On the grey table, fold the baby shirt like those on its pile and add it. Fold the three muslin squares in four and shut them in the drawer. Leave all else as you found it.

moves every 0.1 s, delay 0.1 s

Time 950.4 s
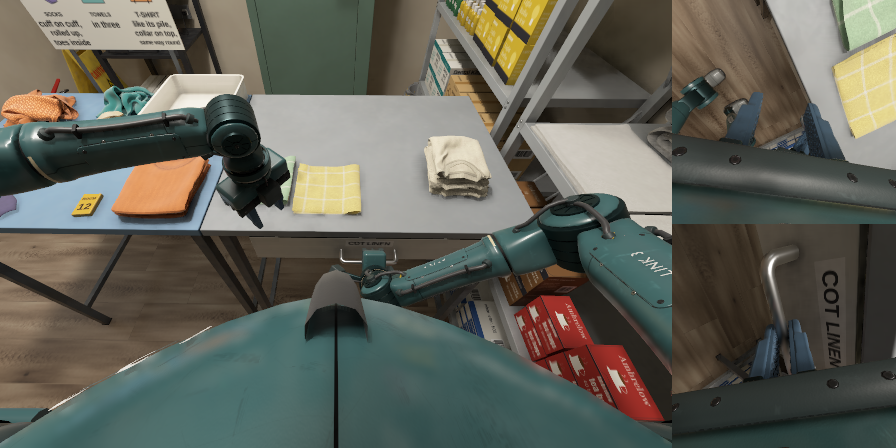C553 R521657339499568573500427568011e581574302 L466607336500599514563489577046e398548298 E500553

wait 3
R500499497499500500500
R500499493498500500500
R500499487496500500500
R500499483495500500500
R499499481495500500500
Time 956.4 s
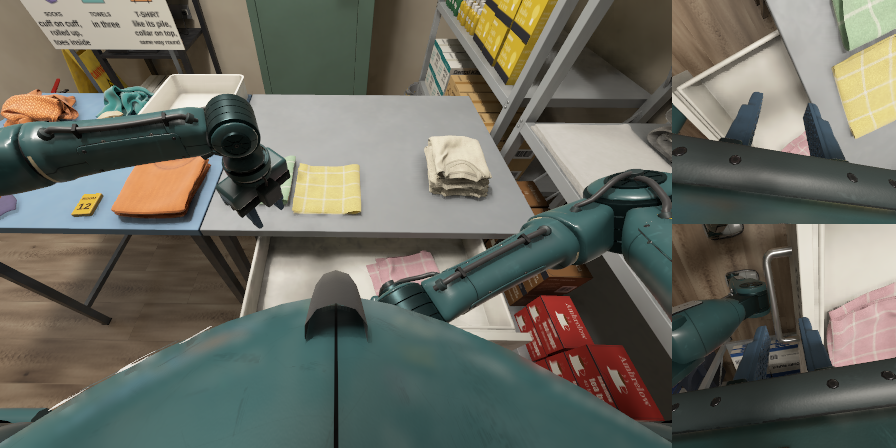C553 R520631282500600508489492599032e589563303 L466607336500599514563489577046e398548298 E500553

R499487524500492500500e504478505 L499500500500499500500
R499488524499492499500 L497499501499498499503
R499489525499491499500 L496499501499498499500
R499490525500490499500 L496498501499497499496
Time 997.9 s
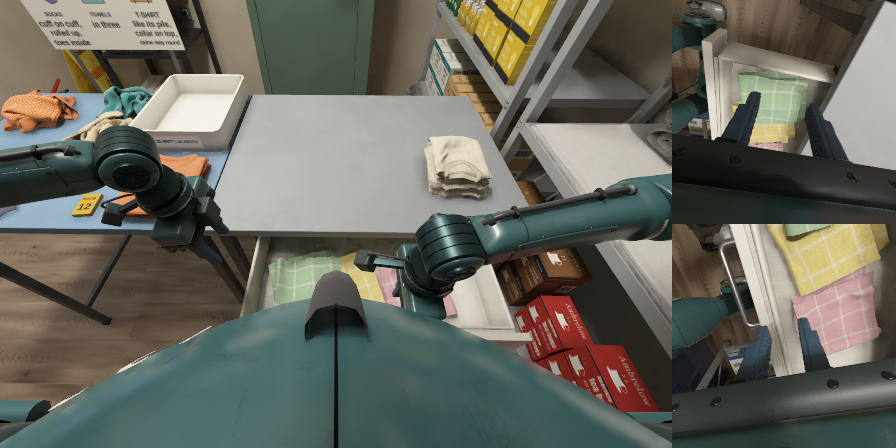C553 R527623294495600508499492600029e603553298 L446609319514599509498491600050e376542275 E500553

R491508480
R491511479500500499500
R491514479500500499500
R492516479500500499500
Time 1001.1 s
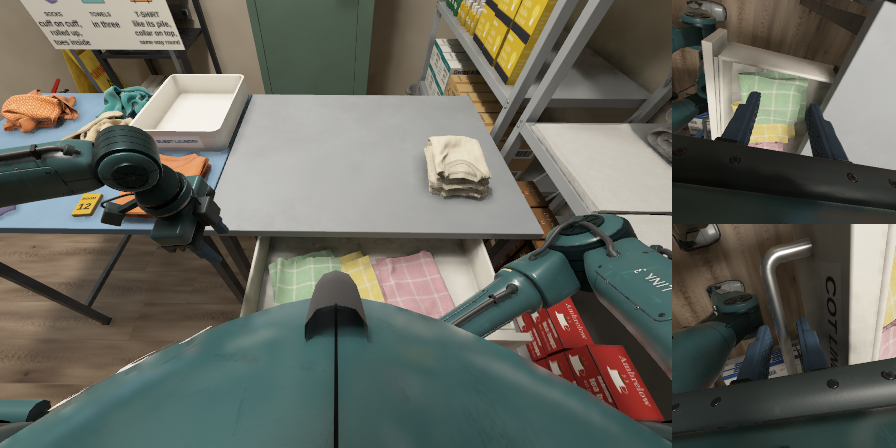C553 R520657279500598521499479598024e584579297 L446608319514599509498491600050e376542275 E500553

hold
R500500500500500500492
hold
R500500500500500500495
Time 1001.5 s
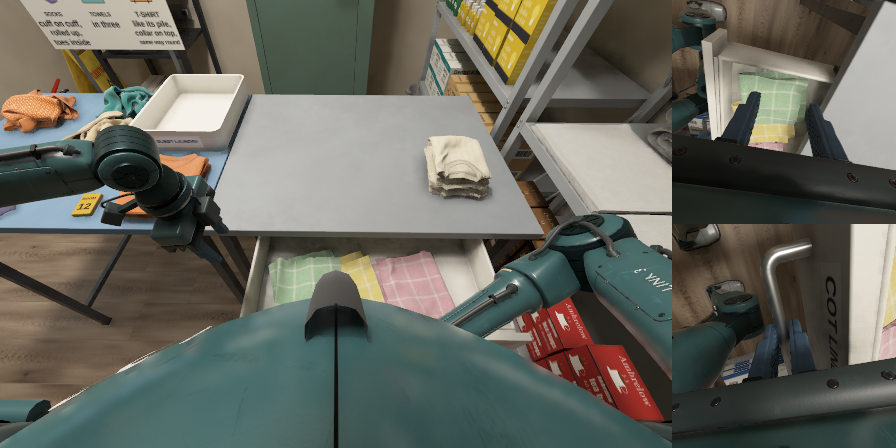C553 R520657279500598521500479598012e584579297 L446608319514599509498491600050e376542275 E500553

hold
R500500500500500500495
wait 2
R500500504501499500500
R500500509502500500500
R500500514504500500500
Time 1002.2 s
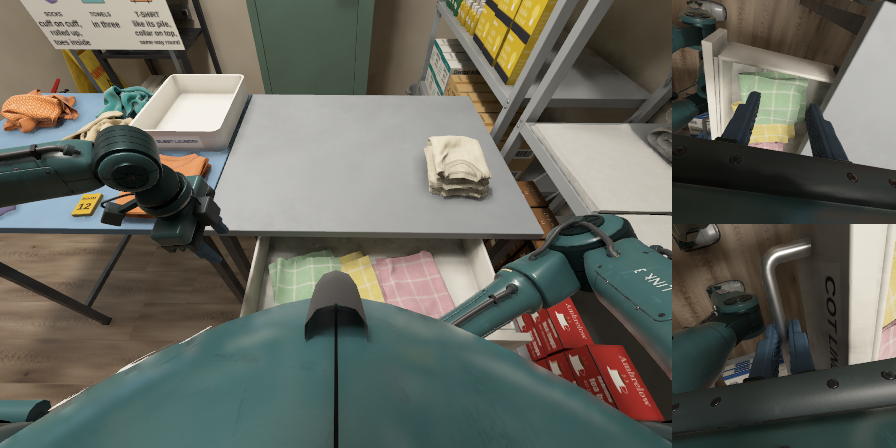C553 R520657279500598521500479598011e585578297 L446608319514599509498491600050e376542275 E500553

R500500517505499500500
R500500519506499500500
R500500520507499500500
R500500520506499500500
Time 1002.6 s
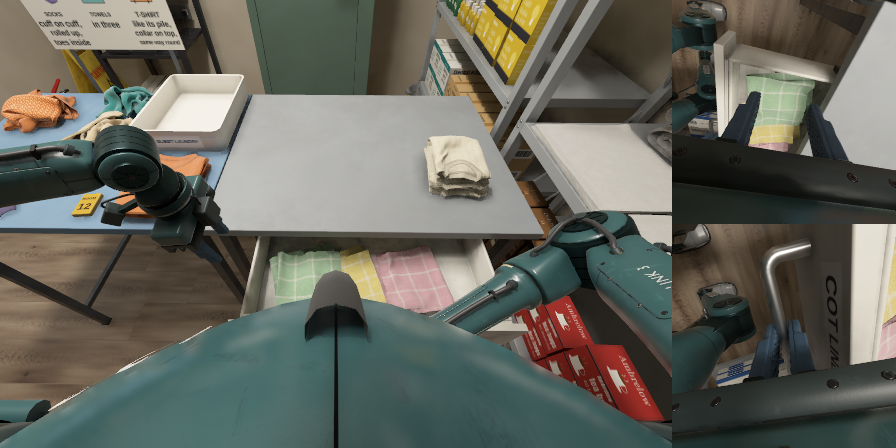C553 R520657286500596528500472596012e585577298 L446608319514599509498491600050e376542275 E500553

R500500520506499500500
R500500521507500500500
R500500521507500500500
R500500523507499500500e498494504
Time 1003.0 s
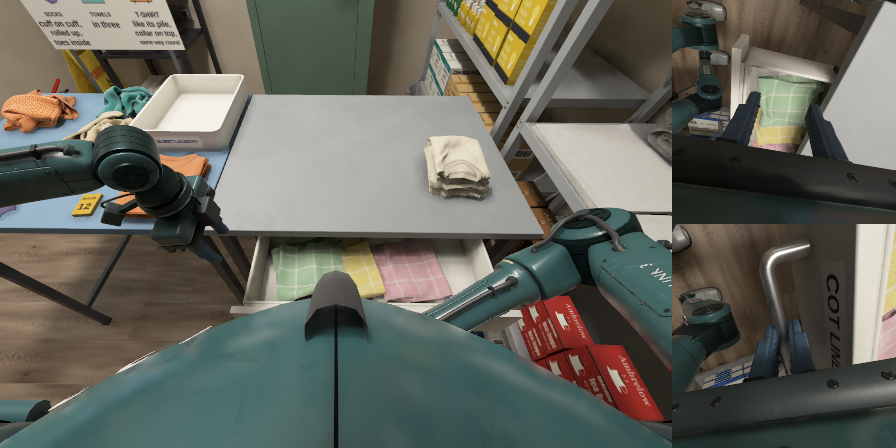C553 R520657293500594534500466594012e585576299 L446608319514599509498491600050e376542275 E500553

R500499524507499500500
R500499523507499500500
R500499523507499500500
R500499523507500500500
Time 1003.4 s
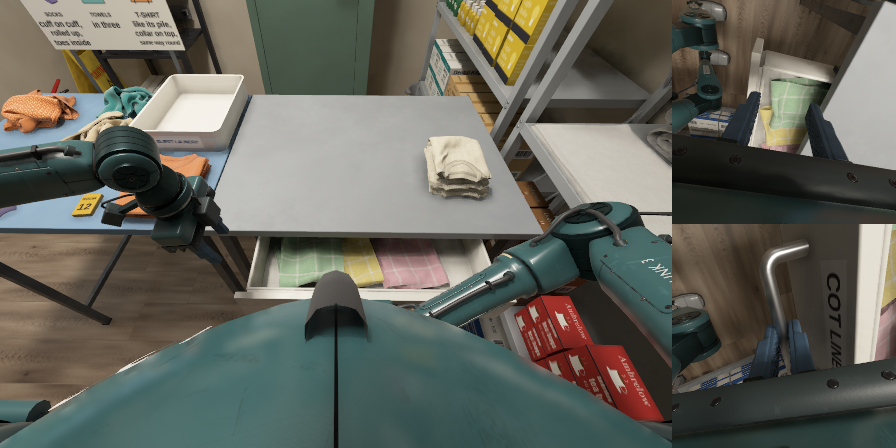C553 R520657301500591541500459591012e585575300 L446609319514599509498491600050e376542275 E500553

R500499523507500500500
R500499522507499500500
R500499522507499500500
R500499523507499500500e497496504
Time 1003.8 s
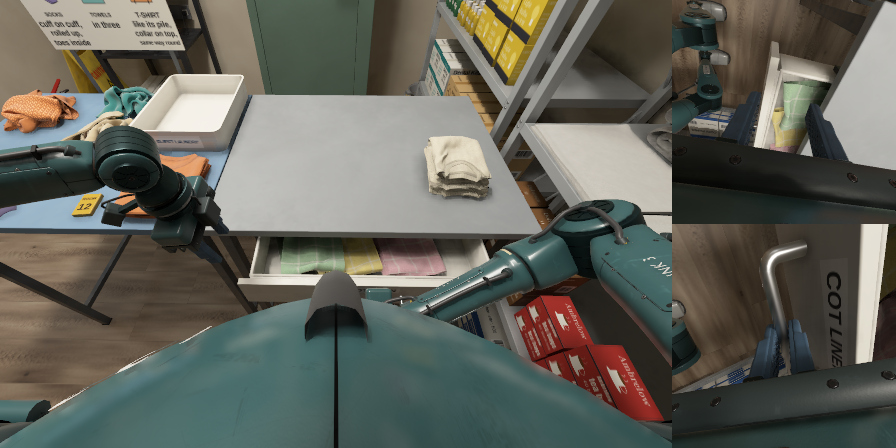C553 R521657309500588548500452588012e585574300 L446609319514599509498491600050e376542275 E500553

R500499523507500500500
R500499523507500500500
R500499523507499500500
R500499523507499500500
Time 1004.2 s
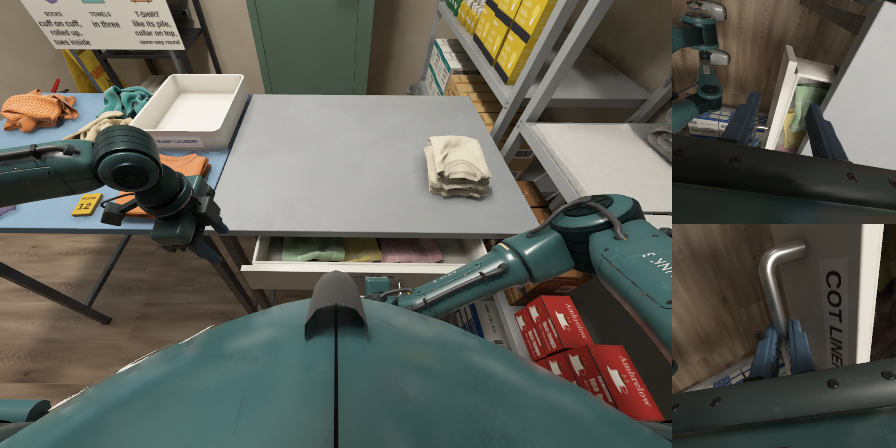C553 R521657317500583555500445583012e584573301 L446608319514599509498491600050e376542275 E500553

R500499522507500500500
R500498522507500500500
R500498521506500500500
R500498519506500500500
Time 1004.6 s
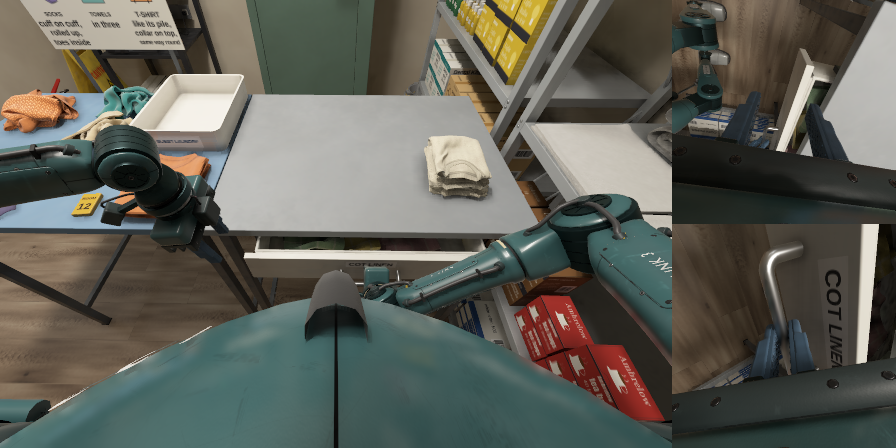C553 R521657326500578563500437578012e583573301 L446608319514599509498491600050e376542275 E500553

R500498518506500500500e495498503
R500498517506500500500
R500498518506500500500
R500499516505500500500
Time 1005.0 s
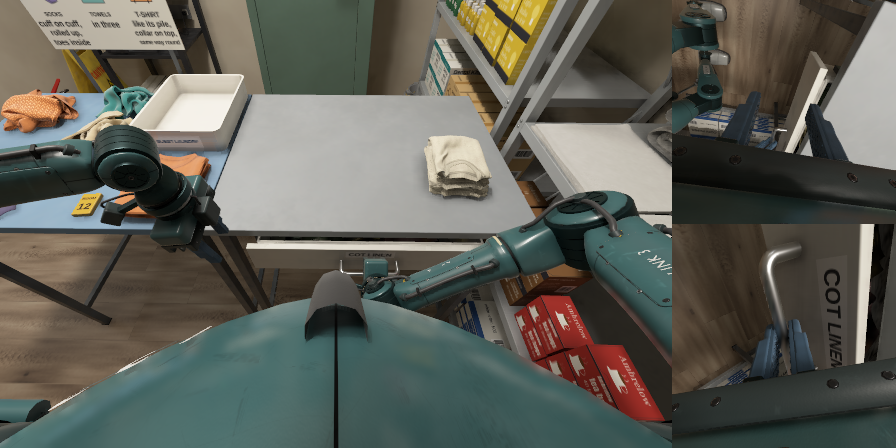C553 R521657333500573568500432573012e582573302 L446608319514599509498491600050e376542275 E500553

R500499515505500500500
R499499512
R499499510503500500500
R499499508503500500500
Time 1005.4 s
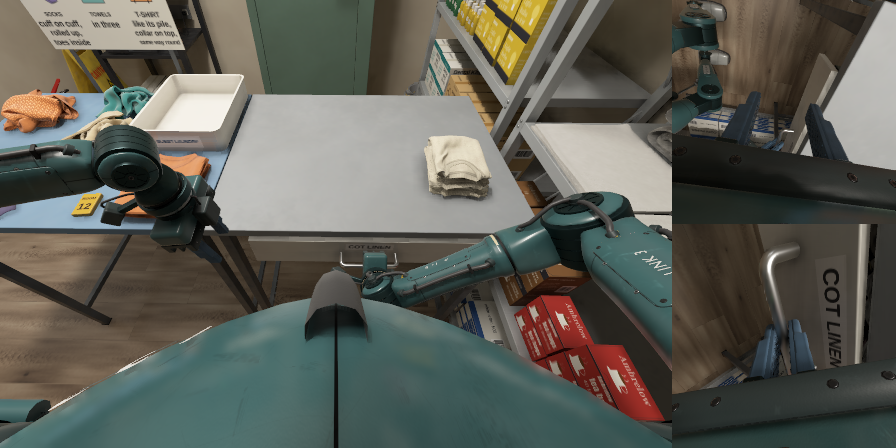C553 R521657337500571571500429571011e581573302 L446608319514599509498491600050e376542275 E500553

R499499507
R499499506502499500500
R499499505502499500500
R499499504
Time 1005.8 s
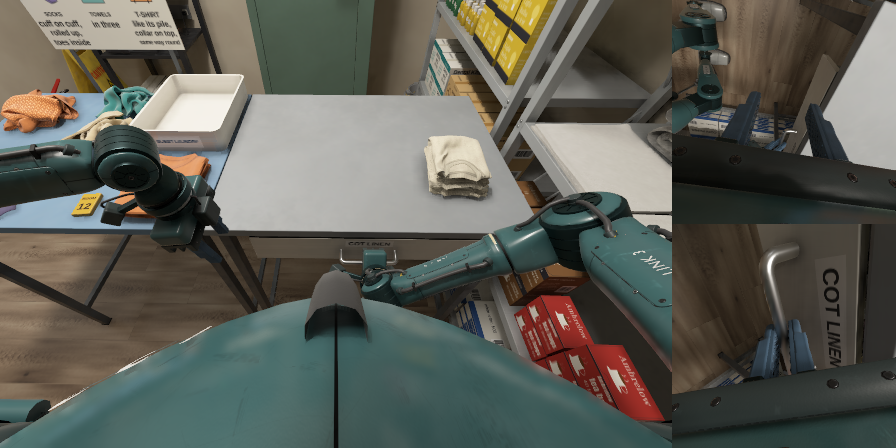C553 R521656339500569572500428569011e581573302 L446608319514599509498491600050e376542275 E500553

R499499504
hold
R499499504502500500500
hold
hold
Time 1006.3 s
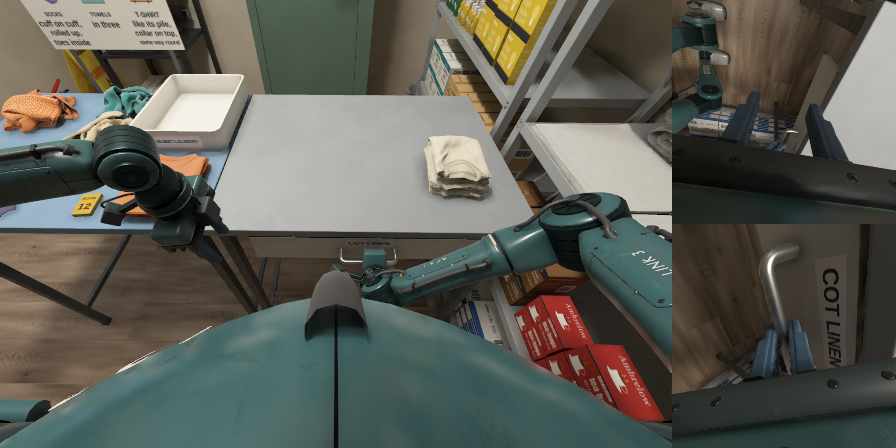C553 R521656339500569573500427569011e581573302 L446608319514599509498491600050e376542275 E500553

R499499504501500500515
R499499504501500500505
hold
R500500500
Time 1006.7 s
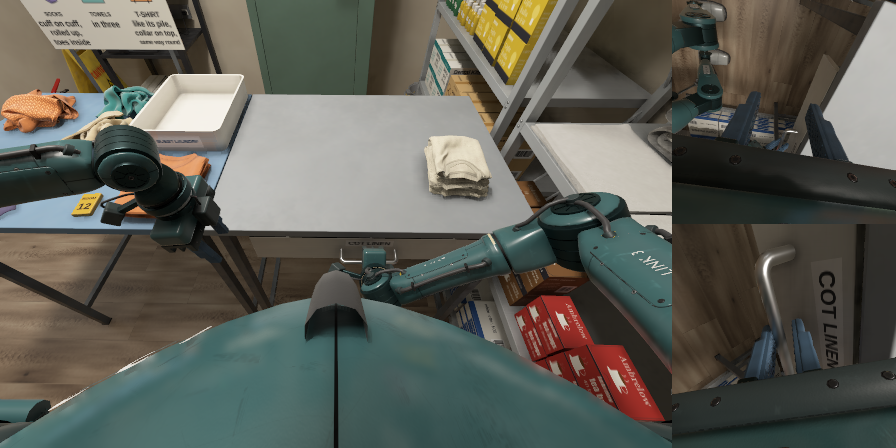C553 R521656340500568573500427568017e581573302 L446608319514599509498491600050e376542275 E500553

R500499500500500500511
hold
R500499498
R500498495
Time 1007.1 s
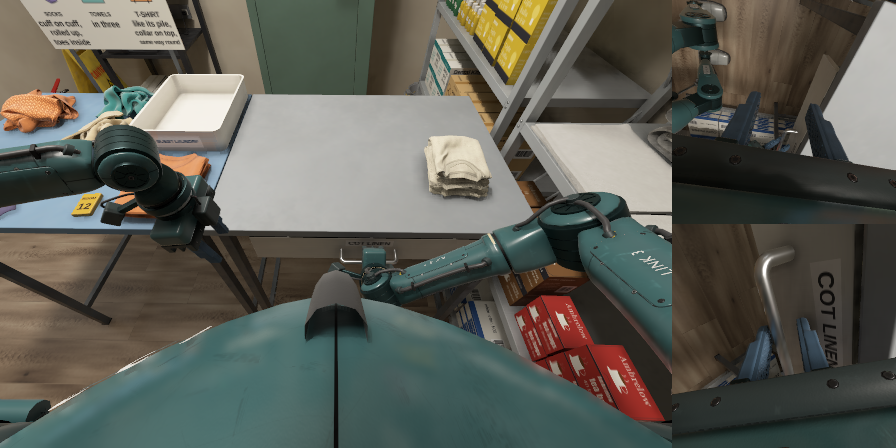C553 R521656340500568573500427568028e581573302 L446608319514599509498491600050e376542275 E500553

R500495491
R500490487
R500486485e504494502
R500484484500500500505
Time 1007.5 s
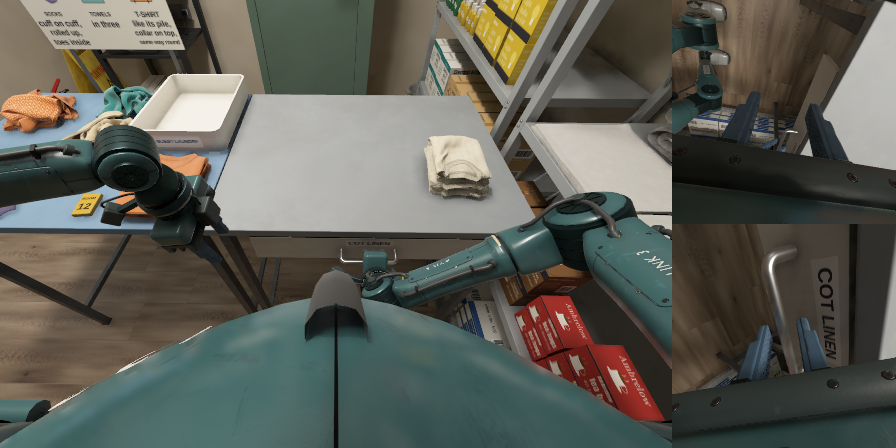C553 R521652335500568573500427568028e582572302 L446608319514599509498491600050e376542275 E500553

R501483484
R502482484499500500500
R503481485497500500504
R504479485494500500500
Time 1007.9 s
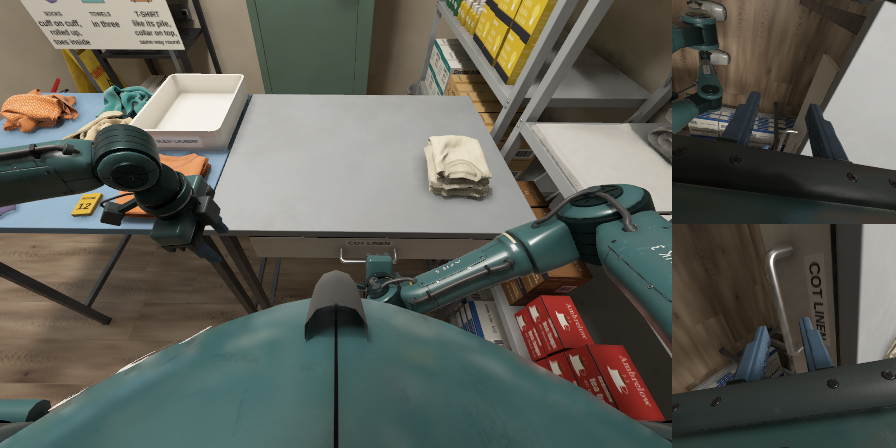C553 R521644328499570571500429570037e586569302 L446608319514599509498491600050e376542275 E500553

R506477484492500499504e512481503
R507476485490500499500
R507476486489500500504
R506477488489500500500
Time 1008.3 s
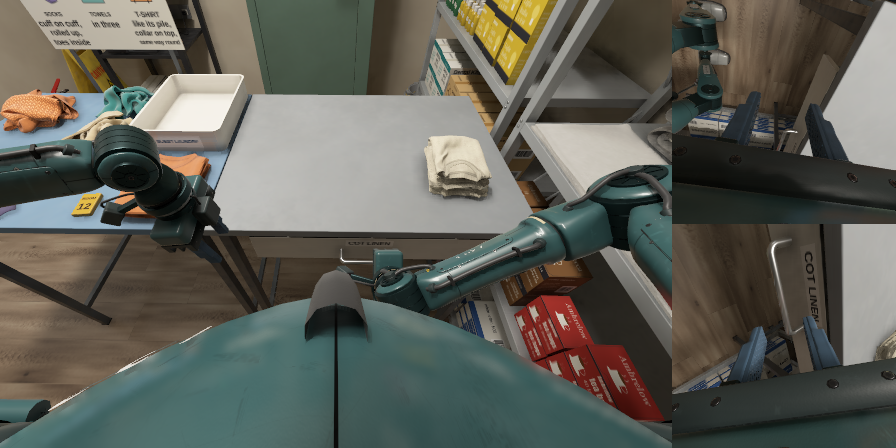C553 R524634321500579561500439579045e592561303 L446608319514599509498491600050e376542275 E500553

R506478490489500500504
R506479492490500500500
R506479493491500500503
R507480495491500500500e510478498
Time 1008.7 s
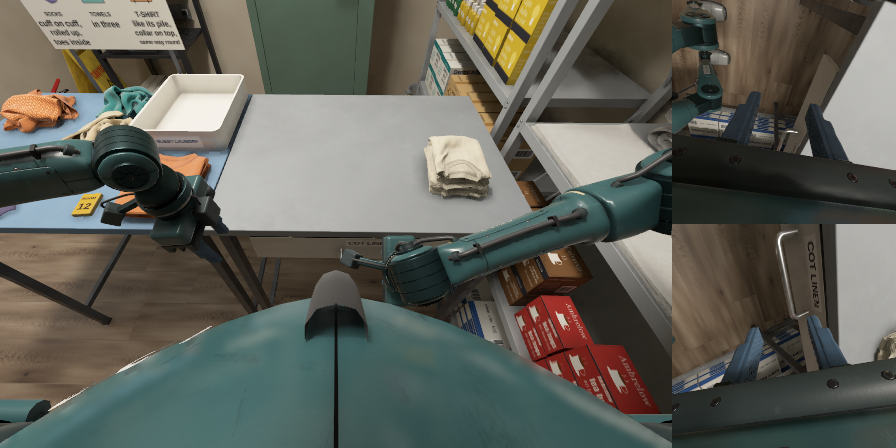C553 R527624317500587549500451587052e597553302 L446608319514599509498491600050e376542275 E500553

R507481495490500500504
R506481496491500500500
R506483496491500500504
R506485497493500499500
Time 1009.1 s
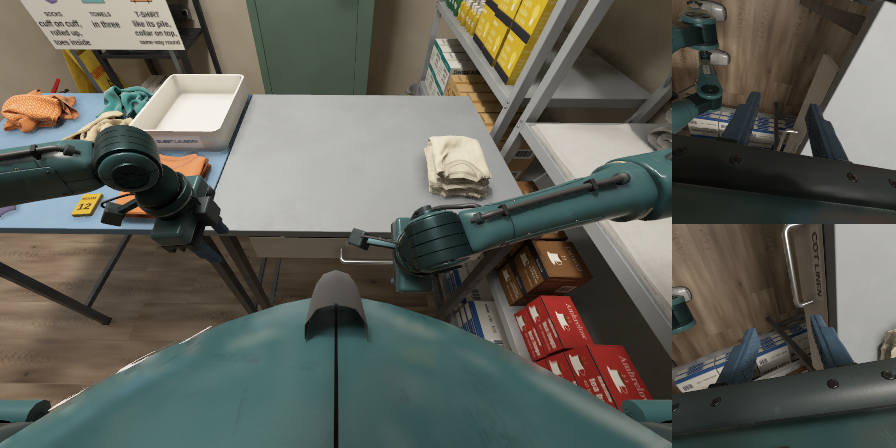C553 R530616315499594535500465594060e602544300 L446608319514599509498491600050e376542275 E500553

R504488498494500499500
R502494499
hold
hold
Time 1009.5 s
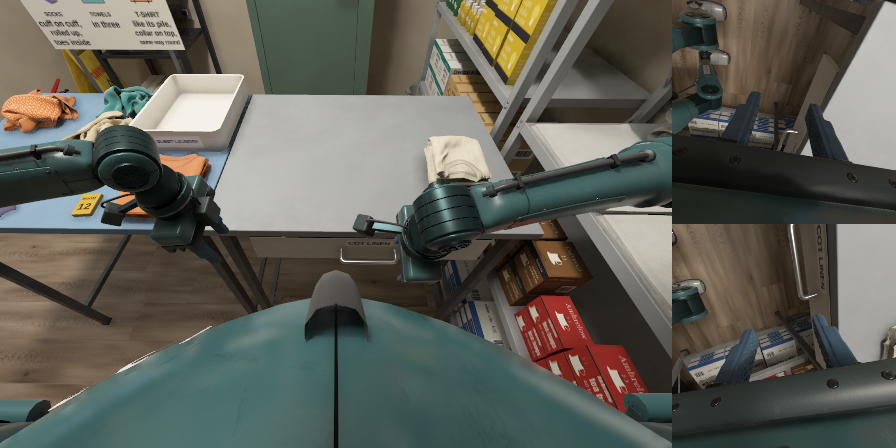C553 R531613315500595531499469595060e603542300 L446608319514599509498491600050e376542275 E500553

hold
hold
hold
hold
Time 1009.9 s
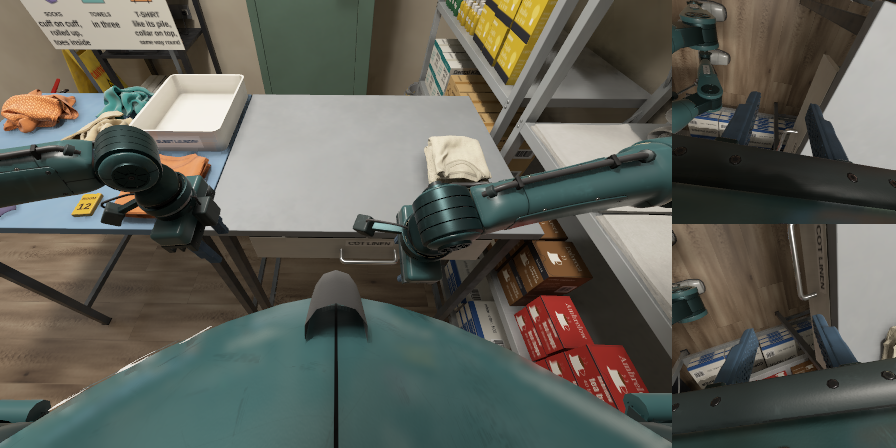C553 R531613315500595531499469595060e603542300 L446608319514599509498491600050e376542275 E500553

hold
hold
hold
hold
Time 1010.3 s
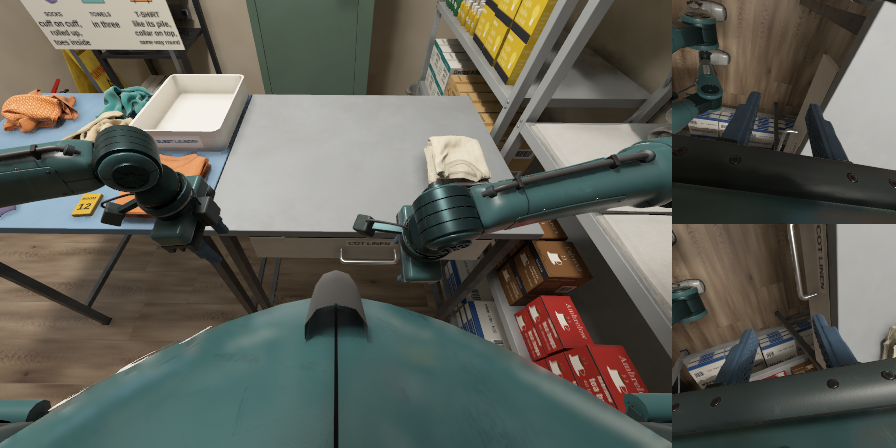C553 R531613315500595531499469595060e603542300 L446608319514599509498491600050e376542275 E500553

done
